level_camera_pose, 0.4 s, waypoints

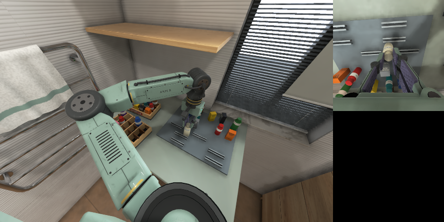R 115 442 370, 0 100 0, -80 0 59, 21. Base. Camera 547, 0 69 72, 100 0 0
R529611343500600500420500559021 B500500500

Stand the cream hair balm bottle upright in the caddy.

R529609343500600500420500559013
